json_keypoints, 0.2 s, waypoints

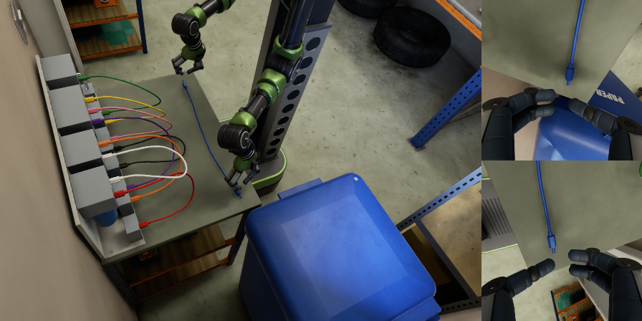R 314 -81 71, 31 -7 -95, 95 -8 31, 17, tips 0 -18 130, 12 17 130, -12 17 131. L 314 477 72, 16 29 -94, -96 -16 -21, 17, tips 0 18 130, 12 -16 130, -12 -17 131. Base. Camera 667 902 1084, -33 -43 -84, -90 42 14
{"right": {"points": [277.1, -72.5, 185.0, 296.4, -79.6, 65.3, 331.8, -82.5, 77.0], "thumb": [0.0, -17.7, 130.0], "index": [11.5, 17.0, 130.5], "middle": [-11.5, 16.8, 130.8]}, "left": {"points": [295.3, 442.9, 185.0, 296.4, 474.4, 67.7, 332.4, 480.2, 75.6], "thumb": [0.0, 17.7, 129.6], "index": [11.5, -16.5, 130.2], "middle": [-11.5, -16.9, 130.6]}, "base": [0.0, 0.0, 0.000]}

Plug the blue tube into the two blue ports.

{"right": {"points": [281.9, -63.5, 164.7, 294.1, -74.2, 44.0, 333.8, -77.0, 55.4], "thumb": [0.0, -19.7, 130.0], "index": [11.5, 19.0, 130.5], "middle": [-11.5, 18.8, 130.8]}, "left": {"points": [299.4, 441.3, 171.5, 295.4, 470.6, 53.3, 336.1, 476.2, 60.7], "thumb": [0.0, 19.7, 129.6], "index": [11.5, -19.5, 130.2], "middle": [-11.5, -18.9, 130.6]}, "base": [-0.1, -0.2, 0.000]}
